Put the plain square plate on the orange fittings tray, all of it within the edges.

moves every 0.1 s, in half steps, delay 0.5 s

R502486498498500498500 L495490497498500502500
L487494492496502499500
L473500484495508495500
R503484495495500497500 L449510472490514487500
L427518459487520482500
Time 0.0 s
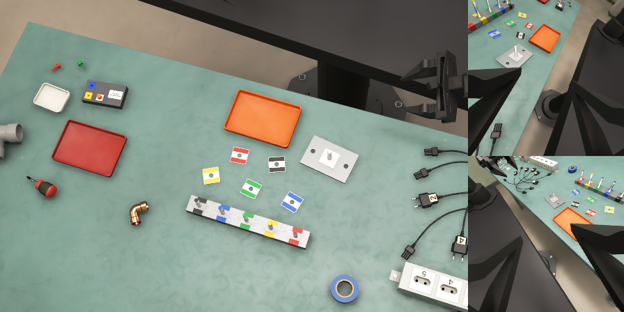C569 R470825463551560438423500437066 L555842406417554513506484599066

L407528450482526477500
L394536442479530473500
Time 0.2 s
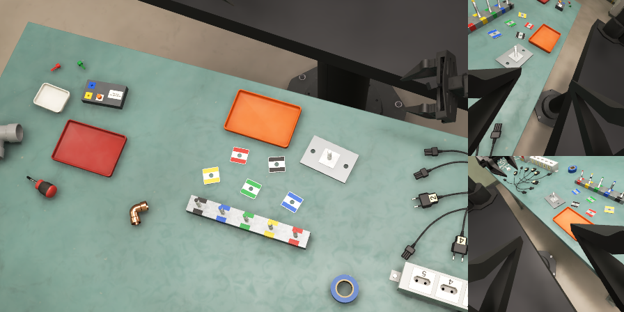C569 R470825463550560438423500437066 L555842406417554514506484599066

L389542439477532471500
L387548437475532472500
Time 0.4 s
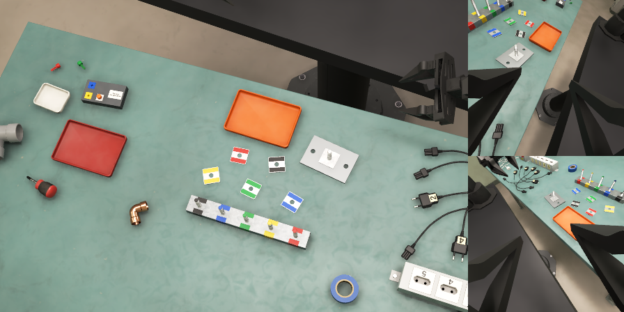C569 R470826464550560438423500437066 L553843405418556514507485599066

L389552439473532472500
L394556442473532472500
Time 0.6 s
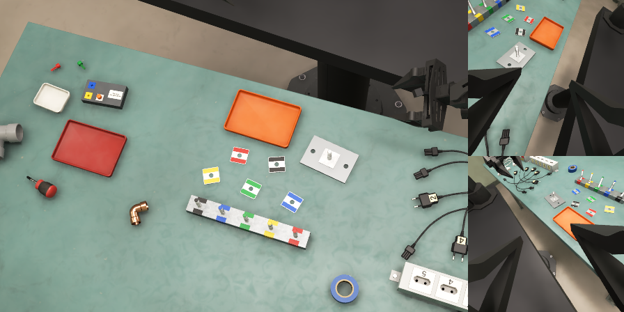C569 R470825463551560438423500437066 L548846402423561517512487598066

L407552450476530474500
L421546460478528477500
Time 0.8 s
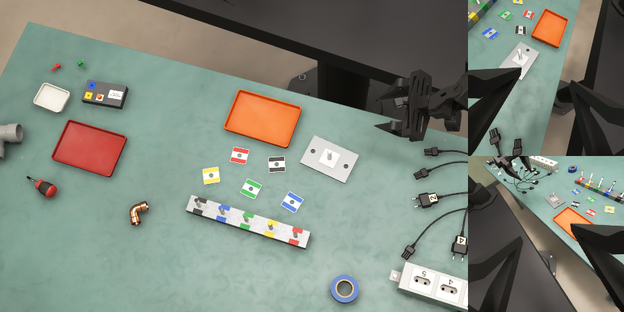C569 R470825463551560438423500437066 L540849398430568520518490598066

L441532471481522481500
L458520480484516486500
